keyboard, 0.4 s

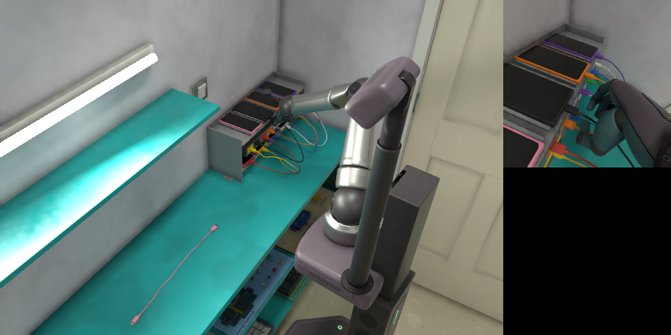R 121 1174 1697, -35 91 24, 50 -4 87, 9, tips 18 30 106, 18 64 108, 6 43 74, -10 40 66, -22 40 59. Base. Camera 2165, 1 64 77, 100 -1 0

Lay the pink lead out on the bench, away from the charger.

> d9 r17 s9 z2 thumb -1 -1 -1 index -1 2 0 little 1 -1 0
